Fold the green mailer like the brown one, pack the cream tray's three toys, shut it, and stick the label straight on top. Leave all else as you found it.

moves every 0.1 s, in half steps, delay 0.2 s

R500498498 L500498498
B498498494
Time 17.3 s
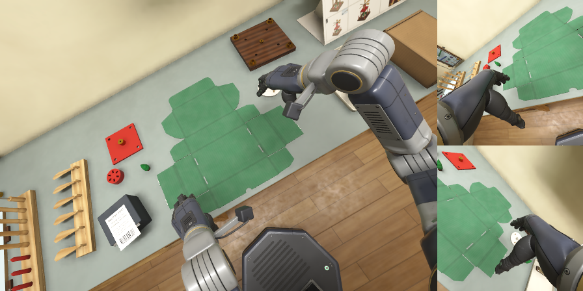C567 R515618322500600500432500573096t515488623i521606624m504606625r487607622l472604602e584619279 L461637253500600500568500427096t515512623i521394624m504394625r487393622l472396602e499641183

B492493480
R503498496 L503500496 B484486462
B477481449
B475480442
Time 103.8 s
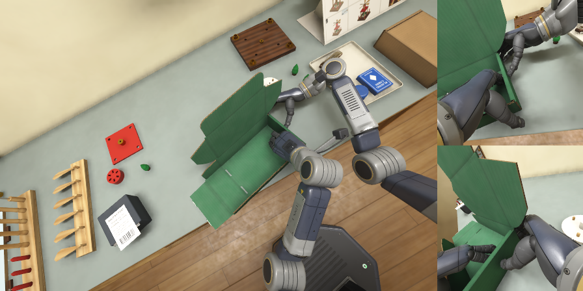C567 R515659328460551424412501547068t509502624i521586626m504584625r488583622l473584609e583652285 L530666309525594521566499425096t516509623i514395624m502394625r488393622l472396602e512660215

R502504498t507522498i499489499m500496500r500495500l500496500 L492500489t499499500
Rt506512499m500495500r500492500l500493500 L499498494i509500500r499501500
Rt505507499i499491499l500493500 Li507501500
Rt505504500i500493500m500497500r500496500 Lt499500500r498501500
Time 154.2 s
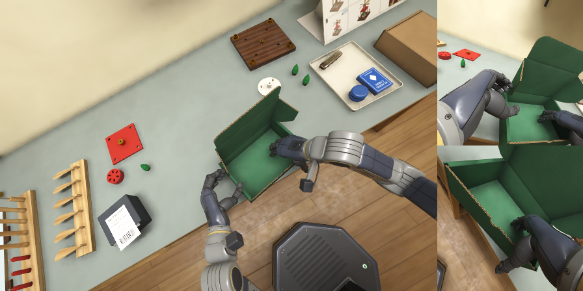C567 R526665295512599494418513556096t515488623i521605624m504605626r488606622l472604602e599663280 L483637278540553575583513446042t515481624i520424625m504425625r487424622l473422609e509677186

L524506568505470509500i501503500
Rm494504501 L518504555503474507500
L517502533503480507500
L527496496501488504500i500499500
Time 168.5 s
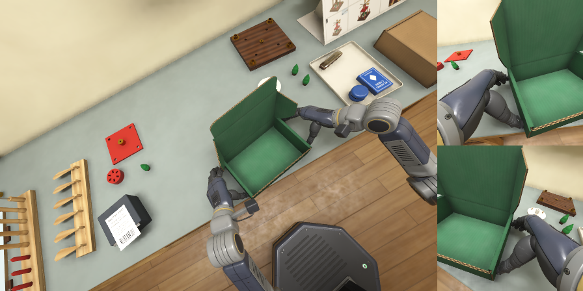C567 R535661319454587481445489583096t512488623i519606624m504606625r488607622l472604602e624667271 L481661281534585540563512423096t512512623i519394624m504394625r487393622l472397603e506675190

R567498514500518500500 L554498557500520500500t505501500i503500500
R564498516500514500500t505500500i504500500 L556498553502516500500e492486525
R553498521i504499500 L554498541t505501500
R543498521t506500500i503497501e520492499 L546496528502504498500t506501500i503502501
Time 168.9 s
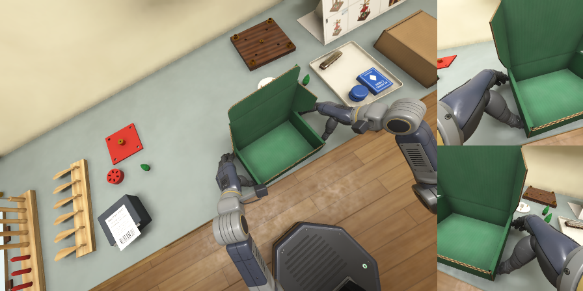C567 R547661323452587486455489588096t513487622i520606624m504606625r488607622l472604602e627670265 L489661291538585536554512416096t513512623i519394624m504394625r487393622l472397603e505672195

R536496518t506501500i503494502 L536496518i503504502
R532494515i502492503 L514494502i503505502
R534490513502500500500t505503501i502491503 L486490484500500502500t505499500i503505502
R536480504504502499500t501503501i500496501 L476472462501496506500t502499500i501503501
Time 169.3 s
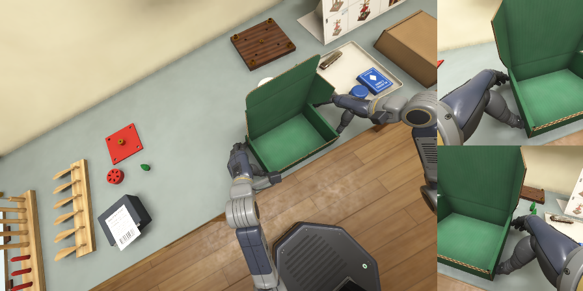C567 R558660328452587488457489590096t515487622i521605624m504606625r488607622l472604602e631669264 L498661298539585535550512415096t515513623i521395624m504394625r487393622l472397603e505671198

R536468489507502495500t497500501i499505499 L485444439502494512500t497499500i499497499
R534460479507504495500t496498500i498508498 L488432423501494516500t496500500i498495498
R532458477507504495500 L479438418500496514500
R528460478509504493500i499502499 L458456419500498512500
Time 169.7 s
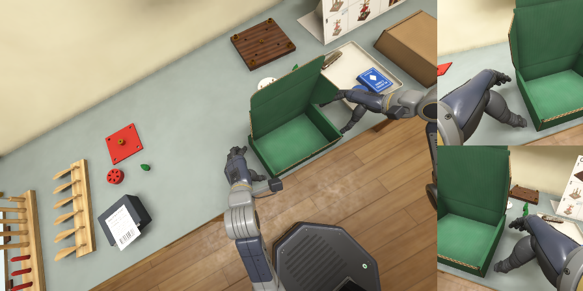C567 R566655329453588491458486590096t517489623i522602626m504606625r488607622l472604602e634668263 L495652288532587537552516416096t518512623i523398625m504394625r487393622l472397603e503671196

R525458482509506493500 L437474423498502510500
R514460488509508491500e519480519 L425486423497506508500
R500466498510508489500i500503499e516474529 L423488425499508508500
R489474506510508487500e507474535 L423490425499508508500
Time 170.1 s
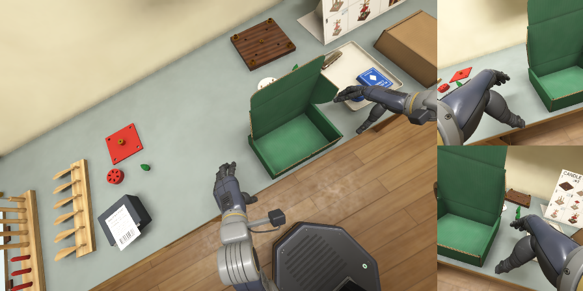C567 R573646325457590499461482591096t516488623i521602625m504606625r488607622l472604602e638665266 L484644271524590537551521416096t516512623i521395624m504394625r487393622l472397603e498671193

R482480511510510487500e500474538 L422488427499506508500
R479482515510510487500 L424488427499506508500
R477482517510510487500 L425490425499506508500
R477484519510510487500 L425490425499506508500
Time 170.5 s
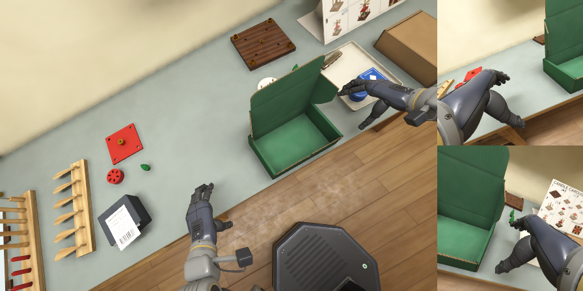C567 R570641328466594509466479592096t515488623i521604625m504606625r488607622l472604602e638659274 L467642255521591535545523414096t515512623i521394624m504394625r487393622l472397603e491669189

R477484517510510487500 L424490427499506508500
R482488511507508491500 L442490444499506506500
R491492505 L474494472
L495498493500500502500
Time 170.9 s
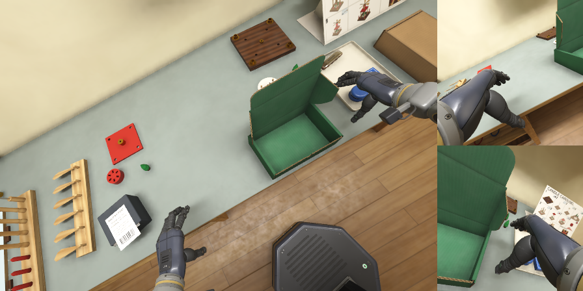C567 R566638332476595518471475592096t515488623i521604625m504606625r488607622l472604602e635653282 L450640239517593534539525412096t515512623i521394624m504394625r487393622l472397603e483666185

R504500499500500500500 L502500500
R502500498
B500496496
B501484485
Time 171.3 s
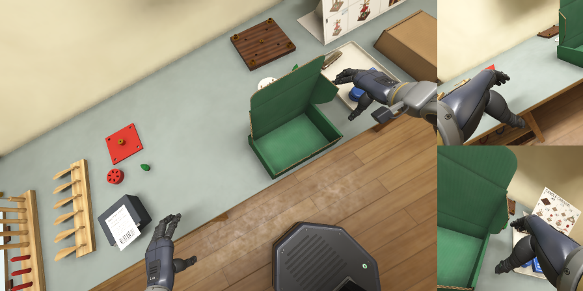C567 R565637333477596519472475593096t515488623i521604625m504606625r488607622l472604602e635653282 L448640238516593533538525411096t515512623i521394624m504394625r487393622l472397603e483666185

B503468471
B504455459
B504449453
B503450454
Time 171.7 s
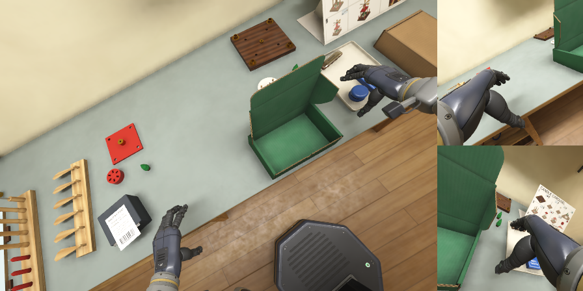C567 R580637339479596521477475594096t515488623i521604625m504606625r488607622l472604602e652653285 L458640251519593533533526409096t515512623i521394624m504394625r487393622l472397603e492666201

B503459462
B502473475
B501489489
hold
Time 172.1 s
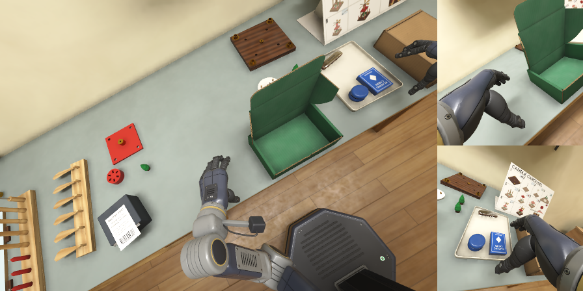C567 R618638352481595523490475596096t515488623i521604625m504606625r488607622l472604602e677653289 L485639281522593529521525405096t516512623i521394624m504394625r487393622l472397603e509666223

hold
hold
hold
hold
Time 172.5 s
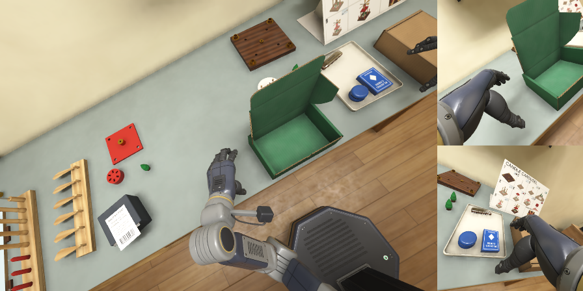C567 R618637351482596523490475596096t515488623i521604625m504606625r488607622l472604602e678653288 L485640281523593530520525405096t516512623i521394624m504394625r487393622l472397603e509666223

hold
hold
hold
hold
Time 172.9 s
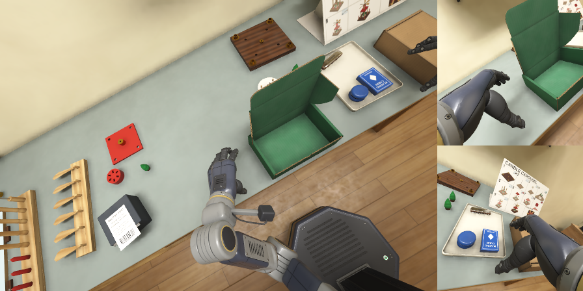C567 R619638352481596523490475596096t515488623i521604625m504606625r488607622l472604602e678653288 L486640282522593529520525405096t516512623i521394624m504394625r487393622l472397603e509666223

hold
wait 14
R476494527493492493500t500510501i500495500m500494500r500492500l500497502
R449488557484482483500r500490500
R437488567481480481500i500497500m500494500r500496500l500497502
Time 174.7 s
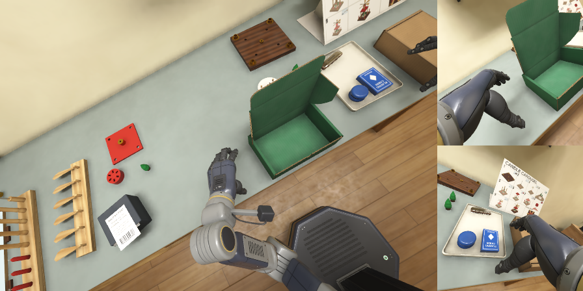C567 R619637353482596522490476596096t515488623i521604625m504606625r488606622l472604602e677650292 L486640282522593530520525405096t516512623i521394624m504394625r487393622l472397603e509666223

R437488567483480481500m500494501r500497500l500497502
R437486565485480481500m500496500l500496502e445422564
R442486560484480483500i500506498m501500500
R466490535491488491500t500505501m501500500
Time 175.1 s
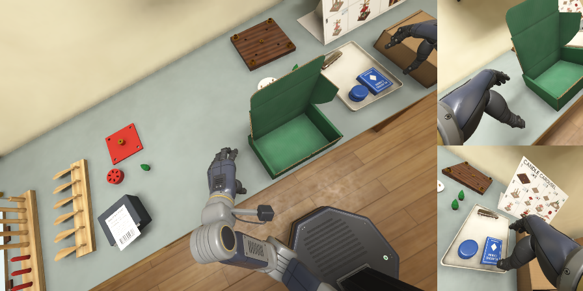C567 R605635367494600506472493596084t515498624i521595627m504598625r488598622l472599605e666633308 L486640282522593529520525405096t516512623i521394624m504394625r487393622l472397603e509666223

R488496510t499500500i501503498m500499500
Ri501502498
hold
Rt500499500
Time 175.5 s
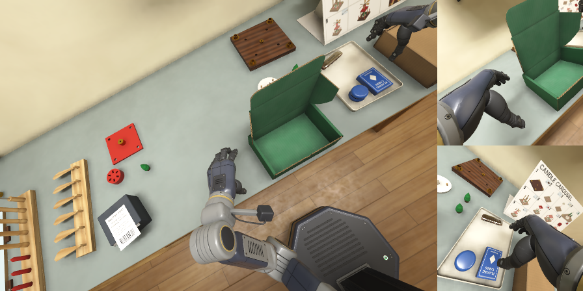C567 R599634374500600500465500594081t515500624i521596627m504597625r488597622l472597606e661627312 L486640282523593529520525405096t516512623i521394624m504394625r487393622l472397603e509666223

Ri500499499
R502498498
R503498496
hold
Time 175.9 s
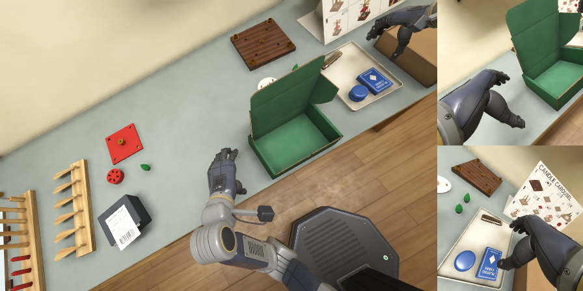C567 R599634374500600500465500594083t515498624i521597625m504596625r488597622l472597606e661628312 L486640282522593530520525405096t516512623i521394624m504394625r487393622l472397603e509666223

hold
hold
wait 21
R496502487500486500500t500502500i500498500r500498500l500498501
R492508476500470500500m500498500
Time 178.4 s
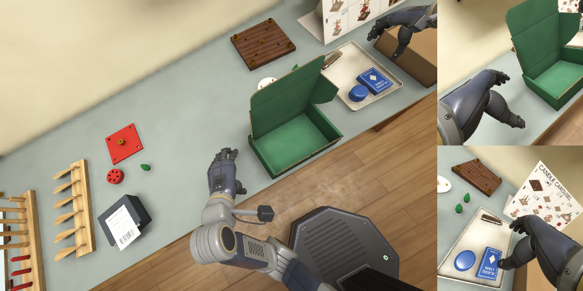C567 R600634374500600500465500594083t515498624i521596625m504596625r488597622l472597606e662628312 L486640282522593530520525405096t516512623i521394624m504394625r487393622l472397603e509666223

R490510472500466500500r500498500
R491508470500466500500
R490510472500466500500
R490510472500466500500
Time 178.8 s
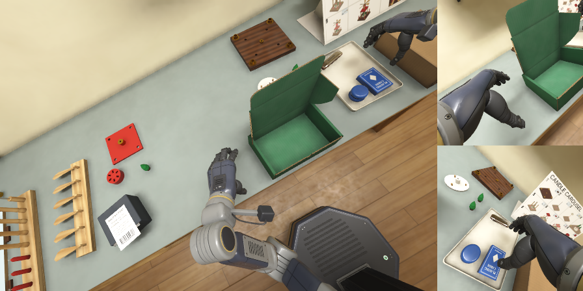C567 R597636368500600500444500583079t515500624i521594625m504594625r488595622l472595607e663631310 L486640282522593530520525405096t516512623i521394624m504394625r487393622l472397603e509666223

R490510472500466500500e507508495
R490510472500466500500
R490514472500466500500
R488518472500468502500
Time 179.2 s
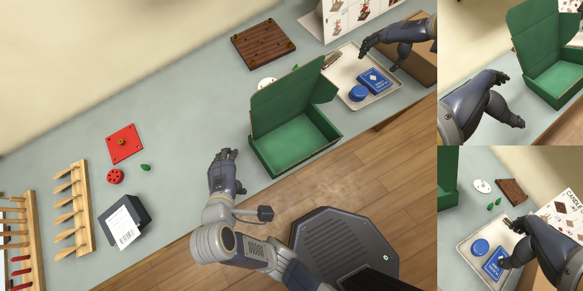C567 R595639363500600501424500565079t515500624i521594625m504594625r488595622l472595607e665634309 L486640282522593530520525405096t516512623i521394624m504394625r487393622l472397603e509666223

R490524474500468502500
R490534474498466500500
R490550472498466500500
R490560474500470500500
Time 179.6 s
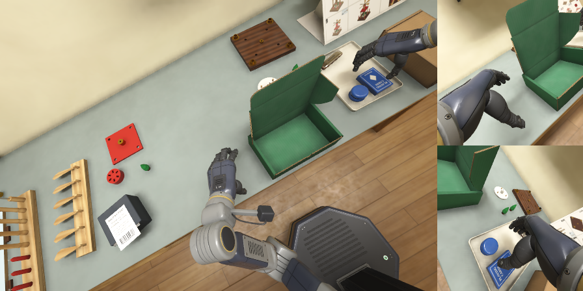C567 R593643358500600501412499547079t515500624i521594625m504594625r488595622l472595607e664637307 L486640282522593530520525405096t516512623i521394624m504394625r487393622l472397603e509666223

R496540485500482500500
R501512494
R500500498
hold
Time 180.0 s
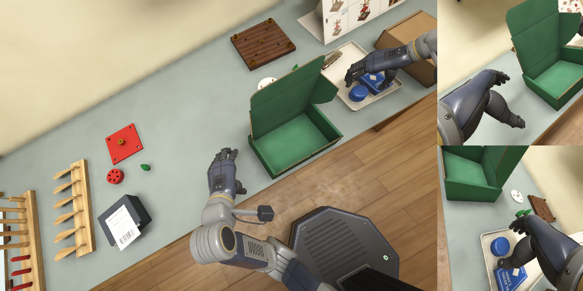C567 R591653354500600500405500530079t515500624i521594625m504594625r488595622l472595607e664643304 L486640282522593530520525405096t516512623i521394624m504394625r487393622l472397603e509666223

hold
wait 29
R500520498t500504500i500496500m500497500r500498500l500498501
R498540498t500506500i500493500m500495500r500496500l500496502e504518486
R500540498t500506500m500495500r500496500l500496502
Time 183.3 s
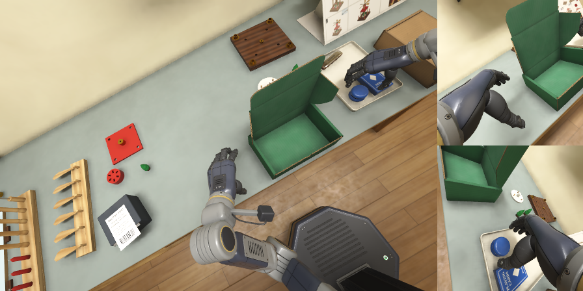C567 R591654354500600500405500530079t515500624i521594625m504594625r488595622l472595607e664645304 L486640282522593530520525405096t516512623i521394624m504394625r487393622l472397603e509666223

R500528498t500504500i500496500m500495500r500496500l500496501
R500524498t500505500i500497500m500499500r500496500
R500522498t500511500i500494500m500498500l500499500
R500514498t500500501i500500501l499504499
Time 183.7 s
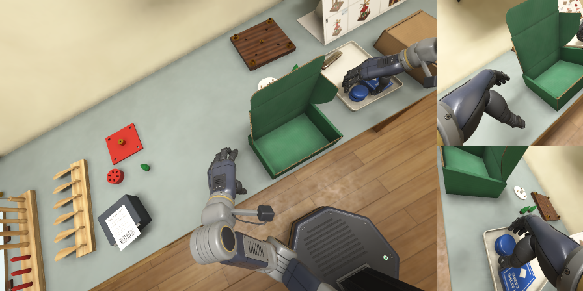C567 R591661354500600500405500530067t515506624i521587625m504589625r488590622l472590609e664647301 L486640282522593530520525405096t516512623i521394624m504394625r487393622l472397603e509666223

Rt500497500i500502500l499504499
Ri500503500l499504499
Rl500501500
hold
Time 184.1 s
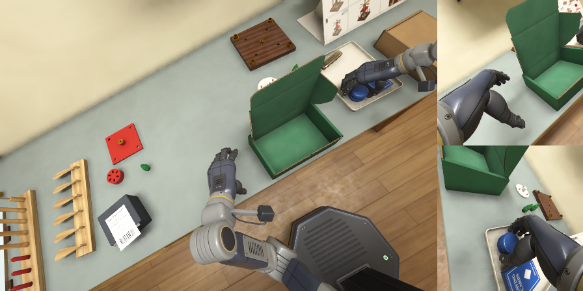C567 R591665354500600500405500530063t515509625i521586625m504587625r488587622l472589609e664649300 L486640282522593530520525405096t516512623i521394624m504394625r487393622l472397603e509666223

Rl500499500
hold
R500496498
hold
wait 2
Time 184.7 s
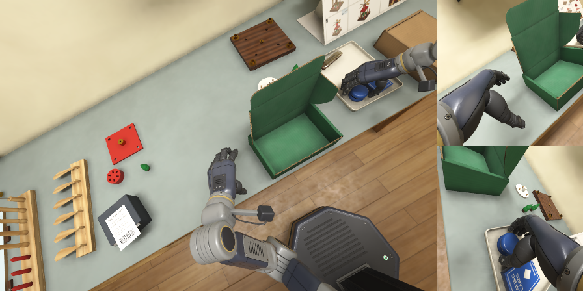C567 R591664354500600500405500530064t515507624i521586625m504587625r488587622l472589609e664649300 L486640282522593530520525405096t516512623i521394624m504394625r487393622l472397603e509666223

Rt500506500i500495500m500495500r500495500l500494500
hold
Ri500495500m500495500r500495500l500495500
Rt500504500i500495500m500495500r500495500l500495500
Rt500504500i500495500m500495500r500495500l500495500
Rt500504500i500495500m500495500r500495500l500495500
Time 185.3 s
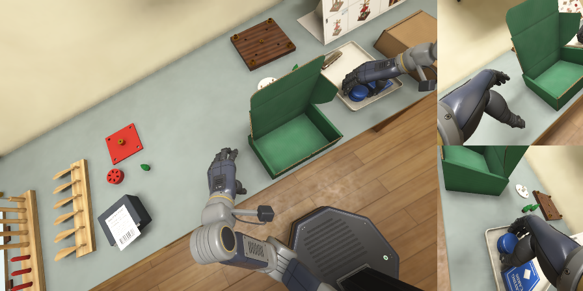C567 R591664354500600500405500530054t515513624i521581625m504582625r488582622l472582609e664649300 L486640282522593530520525405096t516512623i521394624m504394625r487393622l472397603e509666223

Rt500504500i500495500m500495500r500495500l500495500
Rt500504500i500495500m500495500r499495500l500495500
Rt500499500i500495500m500498500r499495500l500495500
Rt500505500i500498500r500495500l500498500
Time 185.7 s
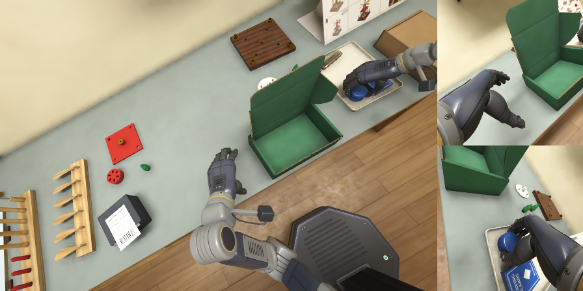C567 R591664354500600500405500530045t515516624i521576625m504576625r488577622l472577609e664649300 L486640282522593530520525405096t516512623i521394624m504394625r487393622l472397603e509666223

Rt501512498i500497499m500498499
Rt501518497i500495499m500497499
R500496498i499493498
R500490498i499490499m500493499r500498500l501498500
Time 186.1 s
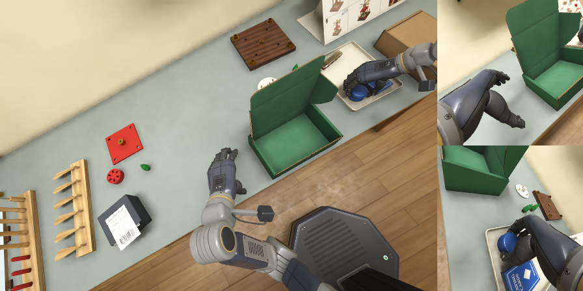C567 R591664354500600500405500530041t515518624i521574625m504575625r488570622l472572609e664649300 L486640282522593530520525405096t516512623i521394624m504394625r487393622l472397603e509666223

R500476498i499490498m500492498
R500460498
R500460498t500513498r500497499l500499500
R500476498
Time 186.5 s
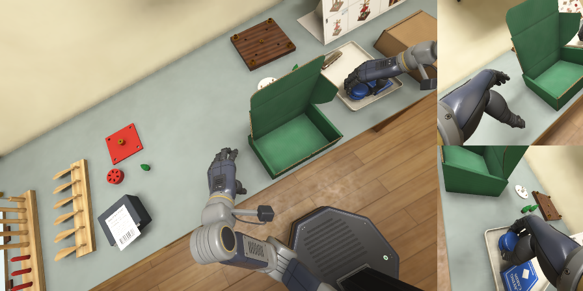C567 R591662354500600500405500530038t516521624i521573625m504575626r488569622l473571609e664648301 L486640282522593530520525405096t516512623i521394624m504394625r487393622l472397603e509666223

hold
hold
hold
hold
